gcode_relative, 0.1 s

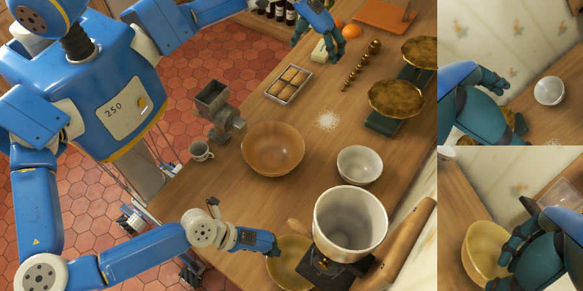R 628 -53 109, 23 12 -97, 85 46 26, 15, tips 15 11 125, 20 40 114, 5 41 112. L 490 367 382, 0 0 -100, -100 0 0, 96, tips 15 12 123, 21 -106 124, 4 -106 125. Camera 774 -250 989, -43 36 -83, 78 61 -14

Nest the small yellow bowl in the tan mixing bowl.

T1 G91 G1 X0.0 Y0.0 Z0.0 A0.0 B0.0 C0.0 S14.8
